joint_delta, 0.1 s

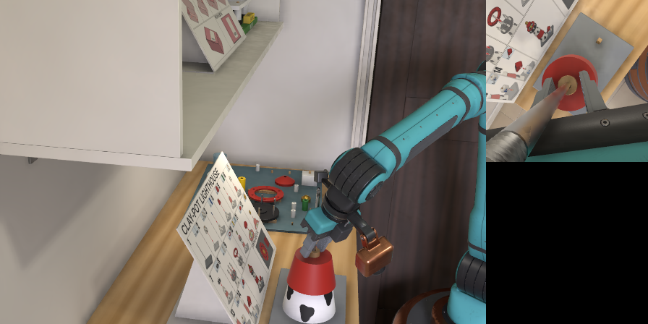R joints -76 8 96 -26 80 -79, 320 622 927, 41 -15 -90, -34 -94 0, 35. Camera -151 1630 1557, 51 -78 -37, -83 -56 3

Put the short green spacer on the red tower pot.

R494499490501513501500
